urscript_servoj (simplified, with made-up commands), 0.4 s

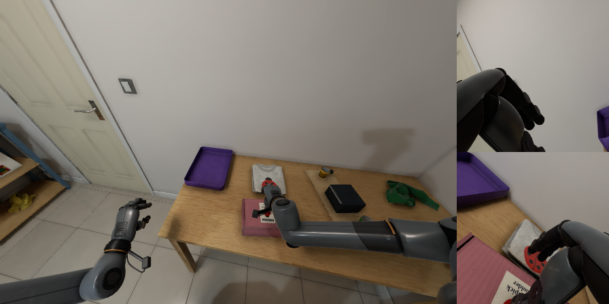R joints 39 69 -86 121 -9 -63 107, 509 -188 873, 23 -4 -97, 97 -9 24, 66, tips 19 8 124, 27 91 127, 6 89 127, -14 43 56. L joints 17 89 -82 119 -74 -73 153, 447 290 960, 82 -6 -57, -57 -8 -82, 34, tips 11 1 123, 24 -48 124, 6 -51 124, -13 -49 121. Torso joints 720. Base. Camera 134 -3 1484, 76 -3 -65, -4 -100 0
right: servoj([0.6861, 1.1990, -1.5042, 2.1077, -0.1563, -1.0992, 1.8624])
right: rq_move(81)
right: set_thumb([0.019, 0.008, 0.124])
right: set_index([0.027, 0.091, 0.127])
right: set_middle([0.006, 0.089, 0.127])
right: set_ring([-0.014, 0.043, 0.056])
left: servoj([0.2931, 1.5576, -1.4270, 2.0693, -1.2963, -1.2808, 2.6785])
left: rq_move(164)
left: set_thumb([0.011, 0.001, 0.123])
left: set_index([0.024, -0.048, 0.124])
left: set_middle([0.006, -0.051, 0.124])
left: set_ring([-0.013, -0.049, 0.121])
set_torso([0.720])
set_base([0.000, 0.000, 0.0000])

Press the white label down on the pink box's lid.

right: servoj([0.7103, 1.1847, -1.4812, 2.0733, -0.1133, -1.0783, 1.8347])
right: rq_move(63)
right: set_thumb([0.019, 0.006, 0.124])
right: set_index([0.028, 0.097, 0.126])
right: set_middle([0.006, 0.095, 0.126])
right: set_ring([-0.013, 0.043, 0.056])
left: servoj([0.2943, 1.5571, -1.4264, 2.0688, -1.2952, -1.2794, 2.6779])
set_base([0.000, 0.000, -0.0001])
